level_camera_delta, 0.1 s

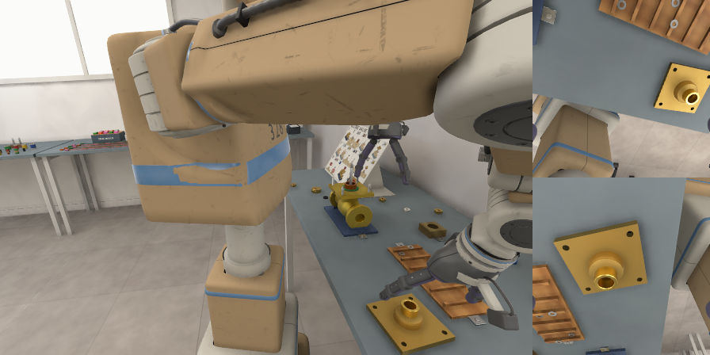R 263 360 366, -5 90 44, -100 -7 2, 126, tips 0 -74 146, 0 74 146. L 286 248 667, -11 97 -24, 50 -15 -85, 126, tips 0 75 146, 0 -74 147. Base. Camera 504, -2 34 94, 100 5 0

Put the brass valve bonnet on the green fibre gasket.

R514539514513487497500t500500500i500500500 L498523478494483504500t500499500i500500500 B500500500
